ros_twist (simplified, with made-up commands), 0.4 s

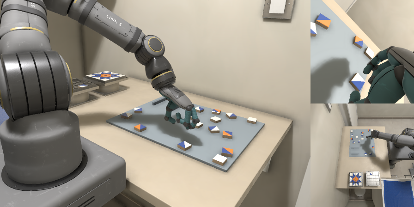R 378 -94 51, 0 1 -100, -6 -100 -1, 21, tips 14 16 91, 14 63 91, 5 36 62. Base. Camera -130 -400 346, 74 57 -36, 62 -78 3

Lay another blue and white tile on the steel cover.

twist: {linear: {x: -0.027, y: -0.044, z: -0.031}, angular: {x: -0.01, y: -0.01, z: -0.14}}
gripper: {position: 0.021}
thumb: {thumb_x: 0.000, thumb_y: 0.000, thumb_z: 0.000}
index: {index_x: 0.000, index_y: 0.000, index_z: 0.000}
middle: {middle_x: 0.000, middle_y: 0.000, middle_z: 0.000}
cmd_vel: {linear: {x: 0.000, y: 0.000}, angular: {z: 0.000}}
